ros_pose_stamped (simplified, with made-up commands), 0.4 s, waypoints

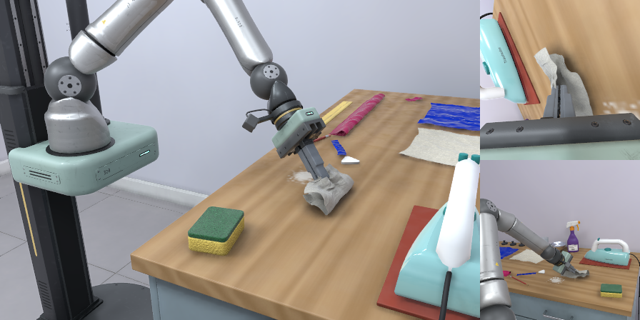R 656 23 43, 63 -31 -71, -64 32 -70, 2. Camera 898 -727 379, -45 82 -36, 88 48 -2
pose: {position: {x: 0.6565, y: 0.0226, z: 0.0426}, orientation: {x: -0.487, y: 0.786, z: -0.324, w: 0.201}}
gripper: {position: 0.0018}

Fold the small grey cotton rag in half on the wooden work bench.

pose: {position: {x: 0.6499, y: 0.0322, z: 0.0247}, orientation: {x: -0.442, y: 0.810, z: -0.339, w: 0.182}}
gripper: {position: 0.0029}
